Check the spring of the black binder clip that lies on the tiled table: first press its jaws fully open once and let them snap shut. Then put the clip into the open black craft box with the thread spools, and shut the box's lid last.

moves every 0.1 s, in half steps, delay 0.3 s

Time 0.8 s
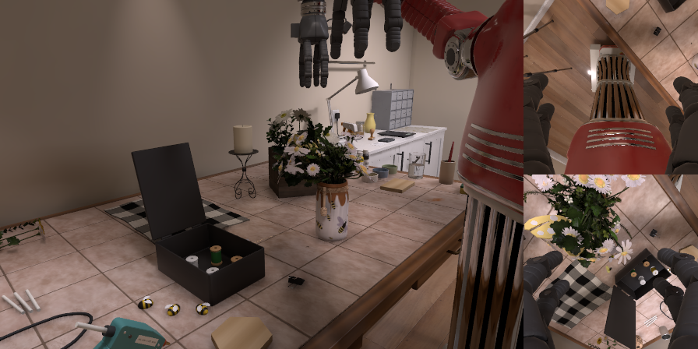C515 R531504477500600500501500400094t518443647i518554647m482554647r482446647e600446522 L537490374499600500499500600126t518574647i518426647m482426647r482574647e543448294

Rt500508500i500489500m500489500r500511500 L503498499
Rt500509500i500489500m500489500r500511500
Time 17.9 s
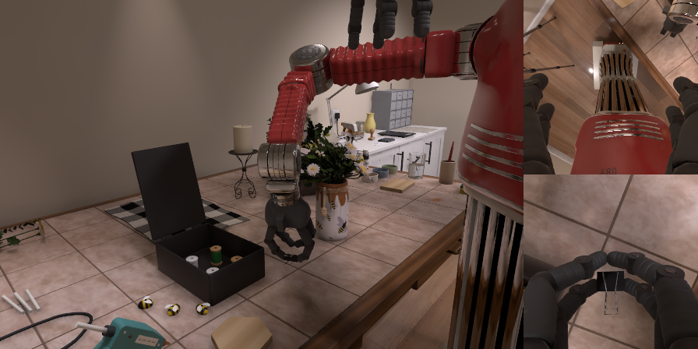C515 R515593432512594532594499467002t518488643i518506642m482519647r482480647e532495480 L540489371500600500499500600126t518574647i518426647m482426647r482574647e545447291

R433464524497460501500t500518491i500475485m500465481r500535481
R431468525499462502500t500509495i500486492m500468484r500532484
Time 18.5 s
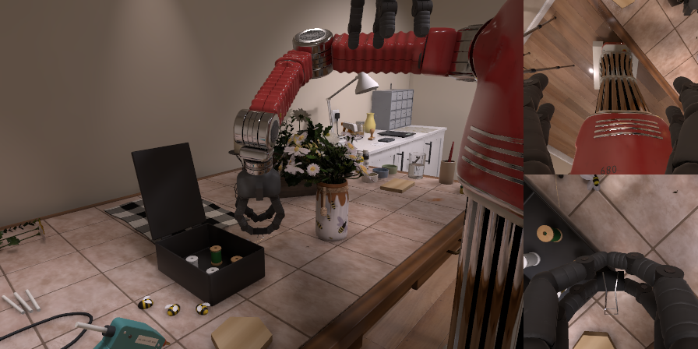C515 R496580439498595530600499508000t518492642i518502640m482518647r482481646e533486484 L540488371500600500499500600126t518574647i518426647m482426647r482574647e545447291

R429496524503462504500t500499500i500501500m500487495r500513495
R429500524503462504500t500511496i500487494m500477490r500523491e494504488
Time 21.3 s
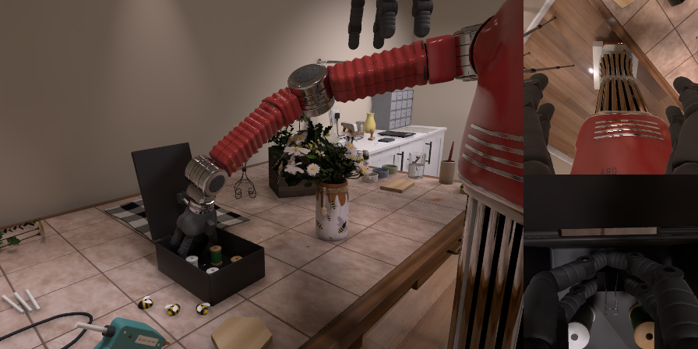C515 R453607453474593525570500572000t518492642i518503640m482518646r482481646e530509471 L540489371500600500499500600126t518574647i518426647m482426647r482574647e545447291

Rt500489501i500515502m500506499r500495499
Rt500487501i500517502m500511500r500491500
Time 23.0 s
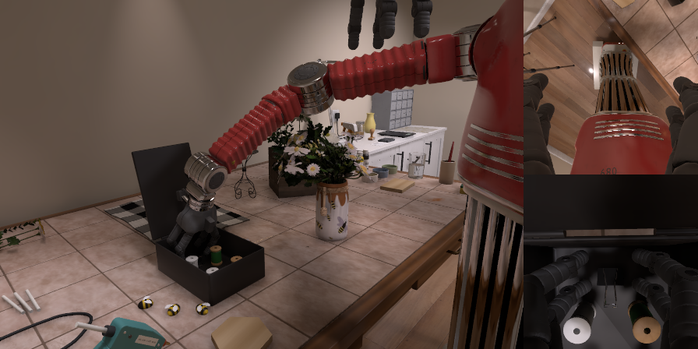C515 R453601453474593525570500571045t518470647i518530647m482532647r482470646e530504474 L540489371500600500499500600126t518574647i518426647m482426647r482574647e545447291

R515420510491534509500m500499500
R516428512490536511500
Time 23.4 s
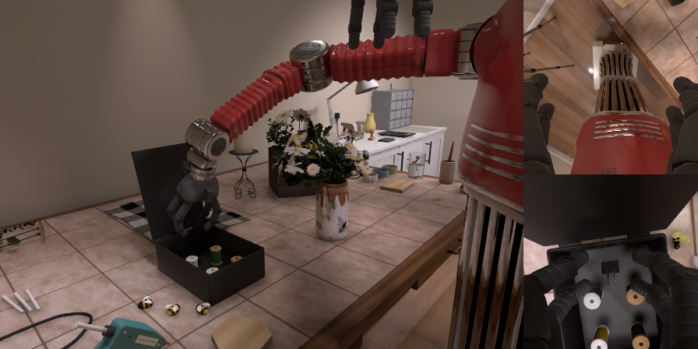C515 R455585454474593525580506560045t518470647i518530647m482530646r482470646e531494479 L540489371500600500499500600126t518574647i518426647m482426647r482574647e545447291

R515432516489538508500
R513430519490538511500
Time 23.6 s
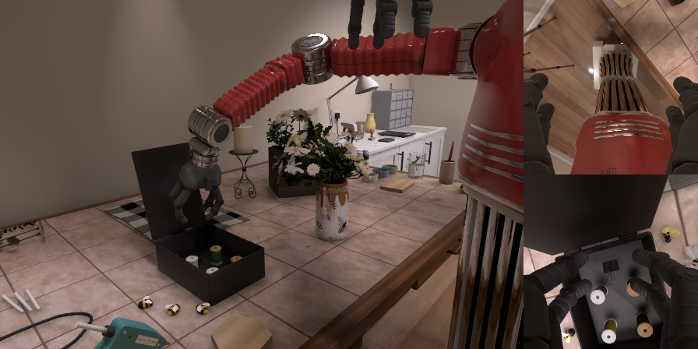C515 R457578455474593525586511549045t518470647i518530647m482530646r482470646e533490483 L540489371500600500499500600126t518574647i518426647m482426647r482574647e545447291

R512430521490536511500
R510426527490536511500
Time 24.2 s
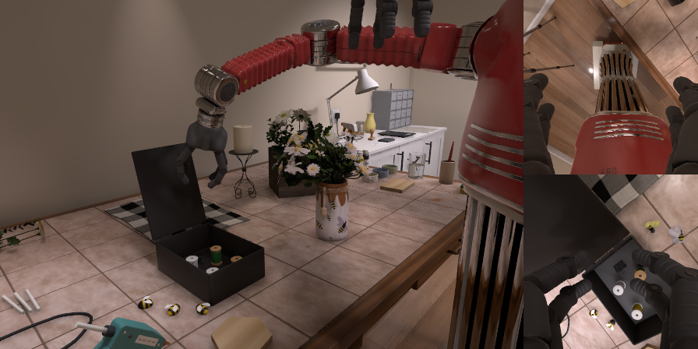C515 R460557461473593526596525510045t518470647i518530647m482530647r482470646e539479493 L540489371500600500499500600126t518574647i518426647m482426647r482574647e545447291

R494428550489536510500
R488440549490536511500
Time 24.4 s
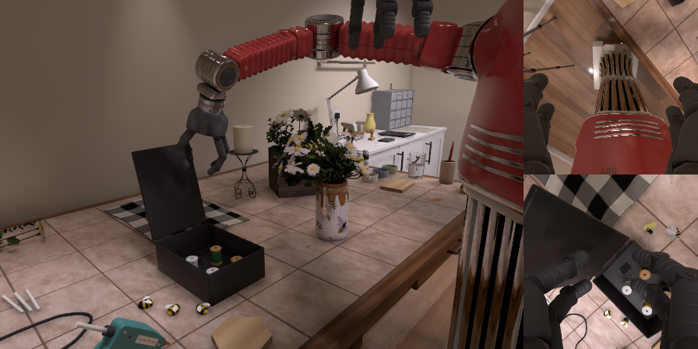C515 R461547467473593526595530493045t518470647i518530647m482530647r482470646e542474497 L540489371500600500499500600126t518574647i518426647m482426647r482574647e545447291

R480454546490538511500
R470480541491538509500
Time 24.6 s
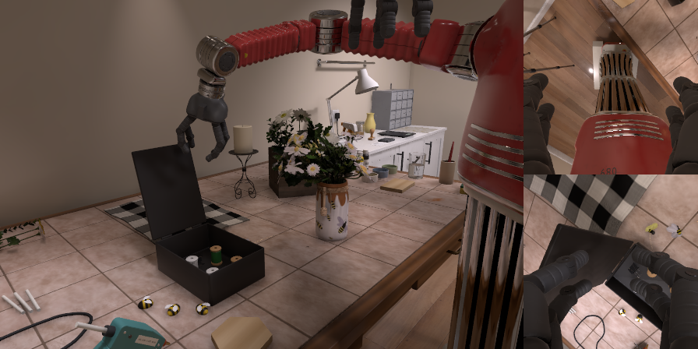C515 R460542470473593526593532482045t518470647i518530647m482530647r482470646e544472498 L540489371500600500499500600126t518574647i518426647m482426647r482574647e545447291

R461504535490536511500
R461530526490536511500
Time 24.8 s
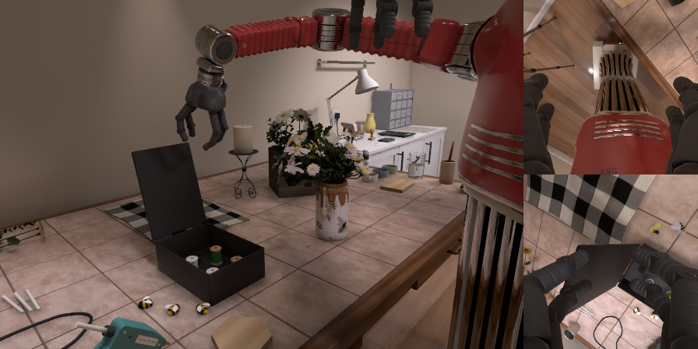C515 R459536475473593526589534469045t518470647i518530647m482530647r482470646e545471500 L540489371500600500499500600126t518574647i518426647m482426647r482574647e545447291

R469544519490534511500
R488552503492528507500
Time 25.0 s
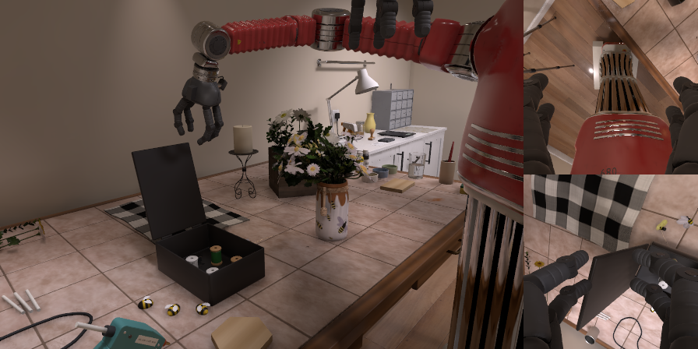C515 R454535480474593526581536453045t518470647i518530647m482530647r482470646e544472499 L540489371500600500499500600126t518574647i518426647m482426647r482574647e545447291

R508550488495520506500
R530528470
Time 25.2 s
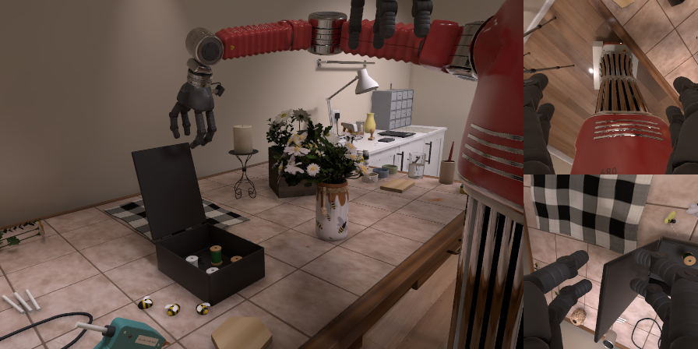C515 R451539482474593526575537444045t518470647i518530647m482530647r482470646e543473498 L540489371500600500499500600126t518574647i518426647m482426647r482574647e545447291

R545502457501502503500
R557484445503500504500
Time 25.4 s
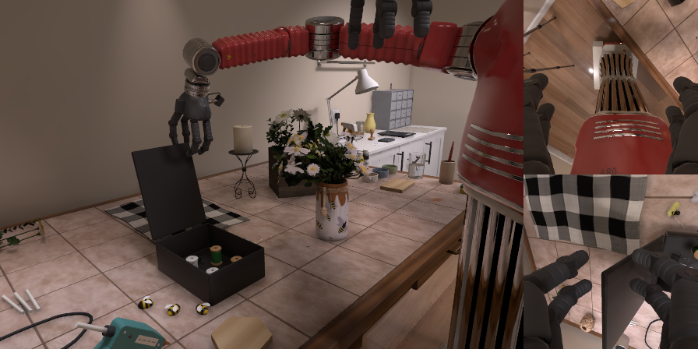C515 R450546481474593526567537436045t518470647i518530647m482530647r482470646e541477496 L540489371500600500499500600126t518574647i518426647m482426647r482574647e545447291

R565484438506500505500e517476515
R572488432507500508500e512474508
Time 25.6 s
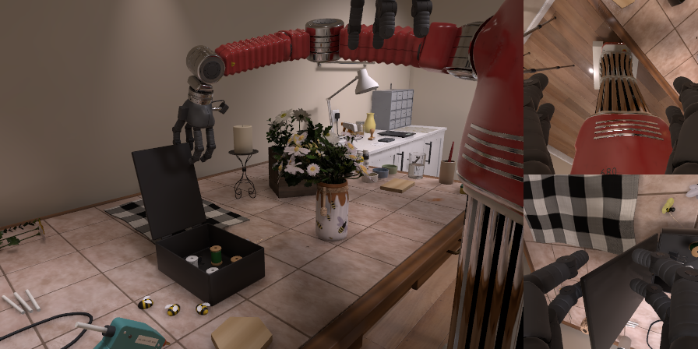C515 R453547479473593526566537435045t518470647i518530647m482530647r482470646e542478497 L540489371500600500499500600126t518574647i518426647m482426647r482574647e545447291

R578498424507500508500e504480500
R576516428506500505500e495492491
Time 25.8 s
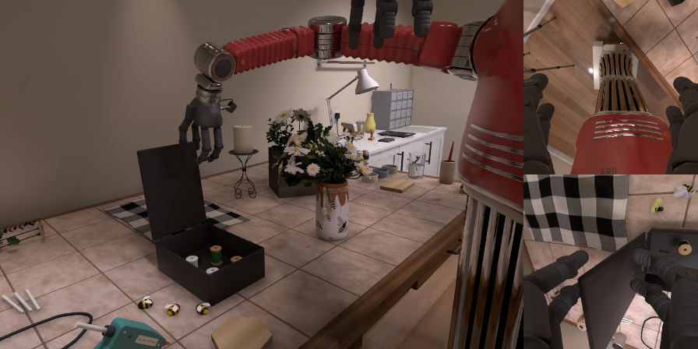C515 R461545471471591528565540436045t518470647i518530647m482530647r482470646e544474500 L540489371500600500499500600126t518574647i518426647m482426647r482574647e545447291

R573534430506500505500
R565552438506500505500
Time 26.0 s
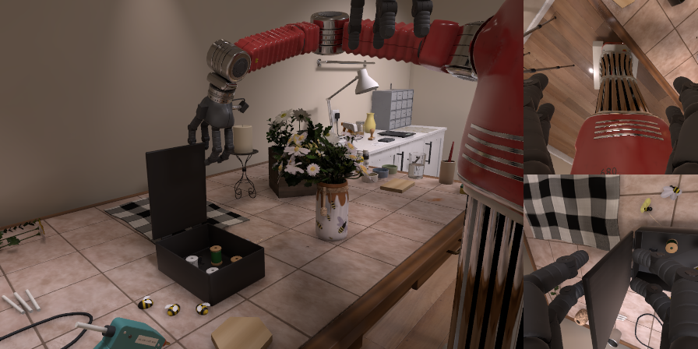C515 R467545465469590530564544437045t518470647i518530647m482530647r482470646e545473500 L540489371500600500499500600126t518574647i518426647m482426647r482574647e545447291

R559566441505500504500
R551576449
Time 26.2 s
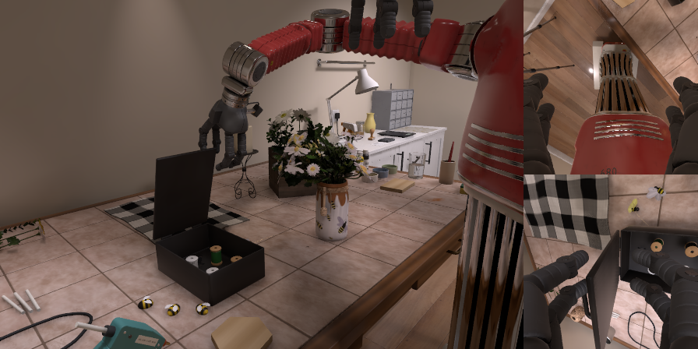C515 R476549456466588533563547438045t518470647i518530647m482530647r482470646e544472499 L540489371500600500499500600126t518574647i518426647m482426647r482574647e545447291

R547584456e472540467
R539586465e475540468
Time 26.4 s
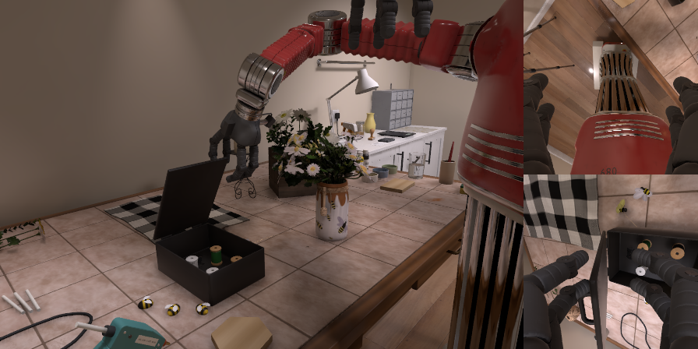C515 R481553452465587535562549439045t518470647i518530647m482530647r482470646e543473497 L540489371500600500499500600126t518574647i518426647m482426647r482574647e545447291

R532586469
R524578478
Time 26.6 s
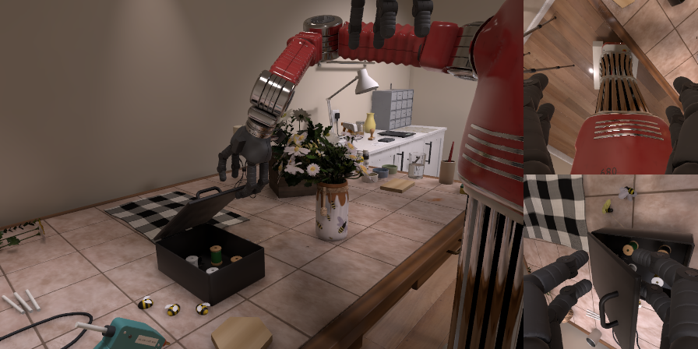C515 R486562447464587535562550439045t518470647i518530647m482530647r482470646e540477494 L540489371500600500499500600126t518574647i518426647m482426647r482574647e545447291

R517566484
R513556491
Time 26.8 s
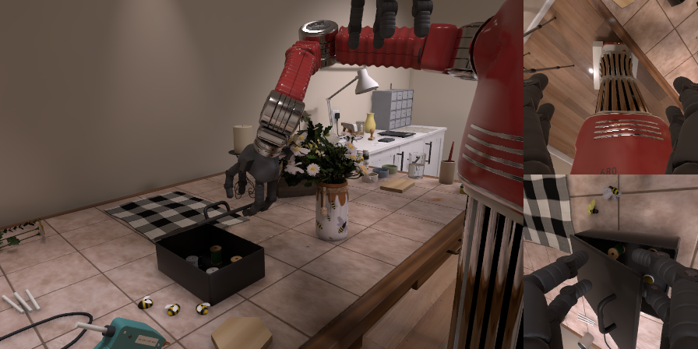C515 R490571443464587535562550439045t518470647i518530647m482530647r482470646e537481491 L540489371500600500499500600126t518574647i518426647m482426647r482574647e545447291

R509542495
R504522497
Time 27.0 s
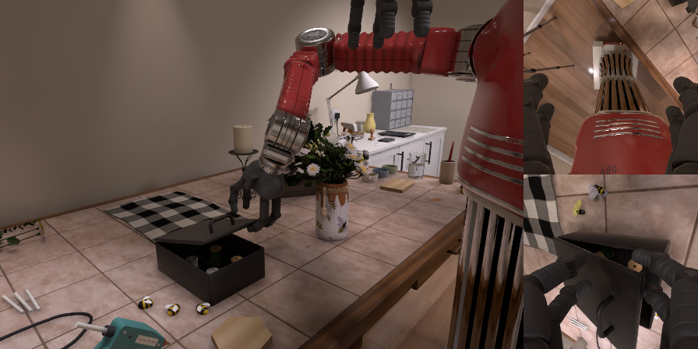C515 R492581441465587535562550439045t518470647i518530647m482530647r482470646e535488487 L540488371500600500499500600126t518574647i518426647m482426647r482574647e545447291

hold
hold
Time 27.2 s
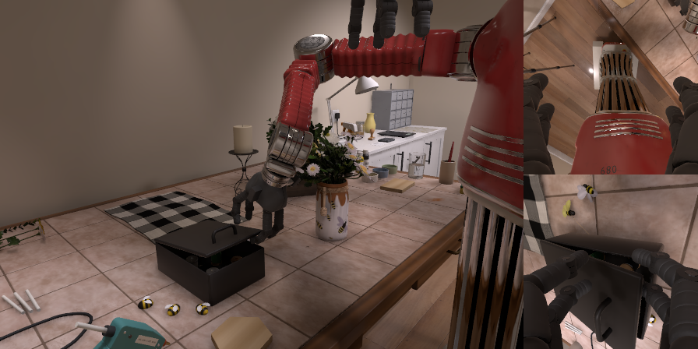C515 R493585440465587535562550439045t518470647i518530647m482530647r482470646e534490487 L540488371500600500499500600126t518574647i518426647m482426647r482574647e545447291

hold
hold
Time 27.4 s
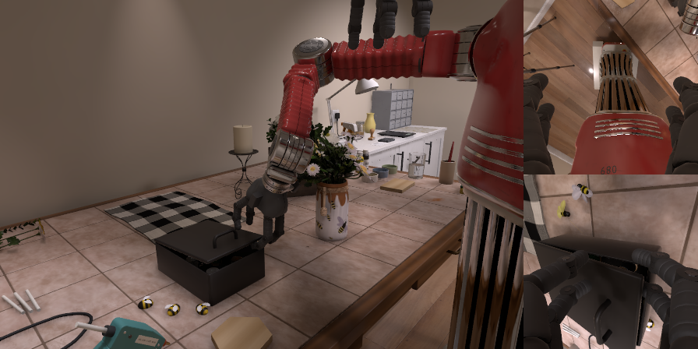C515 R493587440465587535562550439045t518470647i518530647m482530647r482470646e534492486 L540489371500600500499500600126t518574647i518426647m482426647r482574647e545447291

R512496488
R524498478
R527504475
R522514482
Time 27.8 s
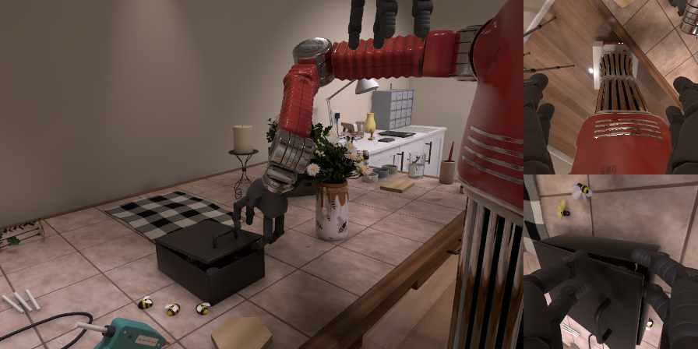C515 R493587440465587535562550439045t518470647i518530647m482530647r482470646e534492486 L540489371500600500499500600126t518574647i518426647m482426647r482574647e545447291

R514526489
R507536494
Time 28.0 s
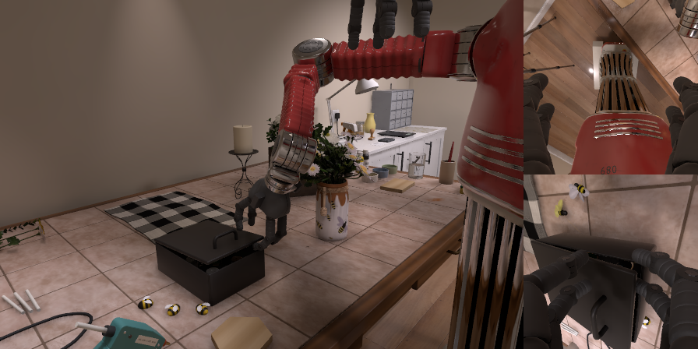C515 R495587438464587535562550439045t518470647i518530647m482530647r482470646e533493485 L540489371500600500499500600126t518574647i518426647m482426647r482574647e545447291

R503536499
R502532501
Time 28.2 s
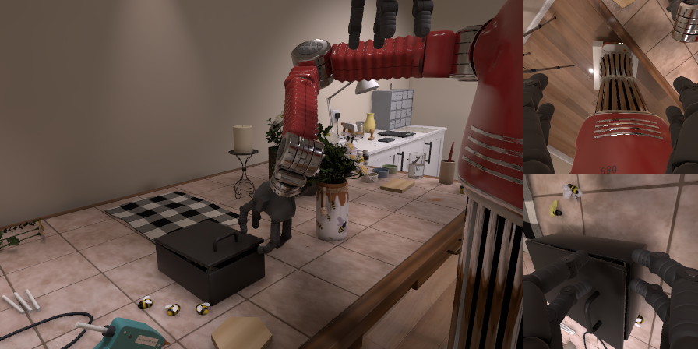C515 R497589435465587535562550439045t518470647i518530647m482530647r482470646e532495483 L540489371500600500499500600126t518574647i518426647m482426647r482574647e545447291

R501522503500500500500
Rr500505501
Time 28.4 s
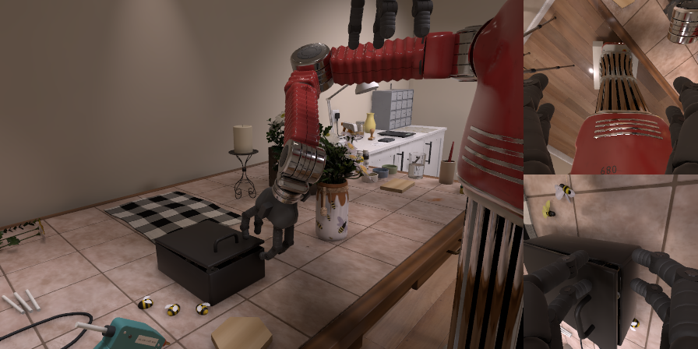C515 R498592435464587535562550439045t518470647i518530647m482530647r482469646e532496482 L540489371500600500499500600126t518574647i518426647m482426647r482574647e545447291

Rr500507502
Rr500509502
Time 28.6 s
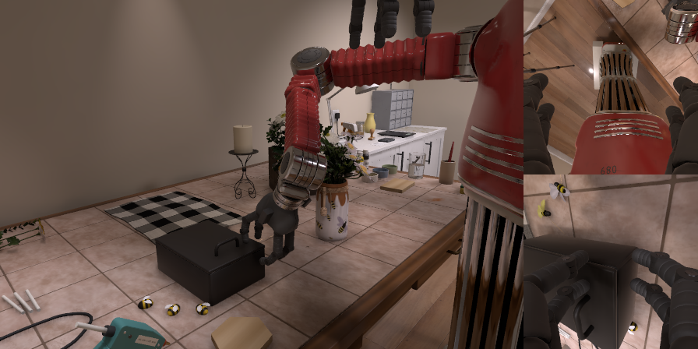C515 R498594434463586535561551439045t518470647i518530647m482530647r482466646e532498481 L540488371500600500499500600126t518574647i518426647m482426647r482574647e545447291

R497508505t500497500i500503500m500503500r500506502
R497482507t500494500i500506500m500506500r500503502e501480507
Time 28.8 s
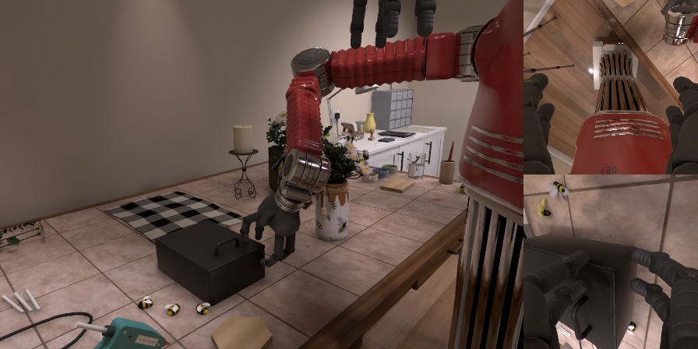C515 R498594434462585536560552440045t518470647i518530647m482530647r482464645e532499481 L541488371500600500499500600126t518574647i518426647m482426647r482574647e545447291

R497450505t500491500i500509500m500510500r500498502e504460515
R503418499t500489500i500511500m500511500r500491501e506446516
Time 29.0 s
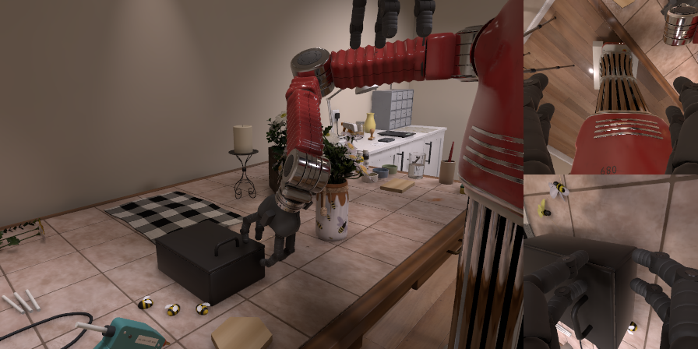C515 R498594434462585536560552440045t518470647i518530647m482530647r482464646e532499481 L540488371500600500499500600126t518574647i518426647m482426647r482574647e545447291

R511402492t500489500i500512500m500512500r500487499e507442514
R518402486t500491500i500510500m500510500r500488499
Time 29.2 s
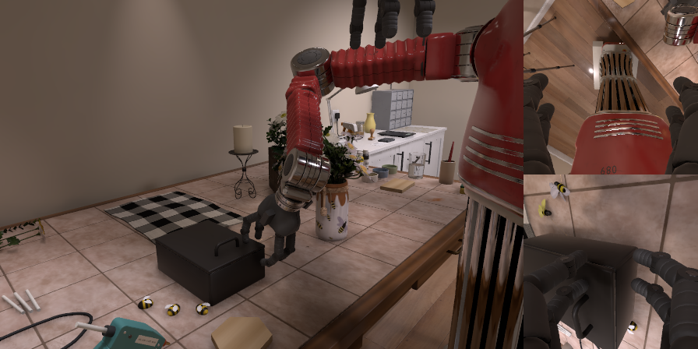C515 R498594435463586536561552440049t518467647i518532647m482532647r482467647e532498481 L540489371500600500499500600126t518574647i518426647m482426647r482574647e545448291

R519410483m500506500
R517428484r500496499
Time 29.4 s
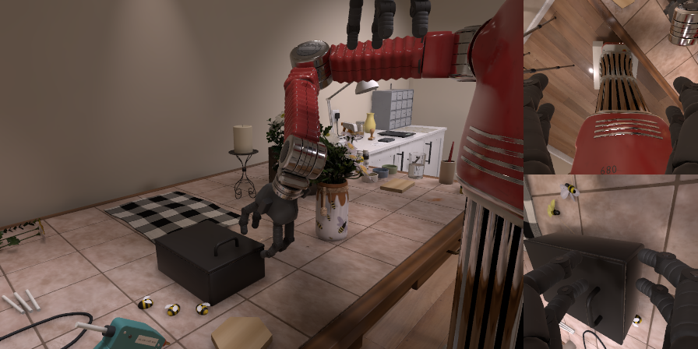C515 R498583434464586535561551439065t518459647i518540647m482540647r482462648e533489484 L540488371500600500500500600126t518574647i518426647m482426647r482574647e545447291

R516446485
R511470492
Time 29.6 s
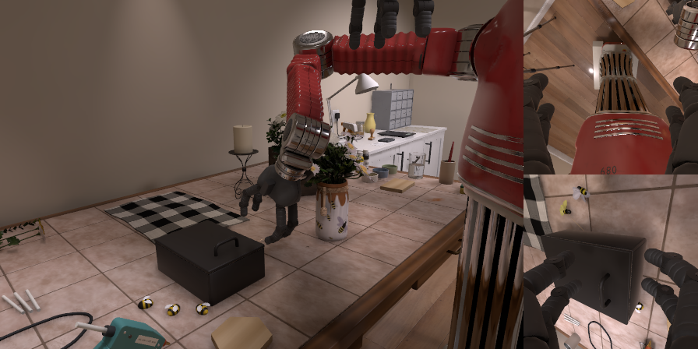C515 R499576433464586535561550439075t518454647i518545647m482545647r482456647e533487484 L540489371500600500500500600126t518574647i518426647m482426647r482574647e545447291

hold
hold
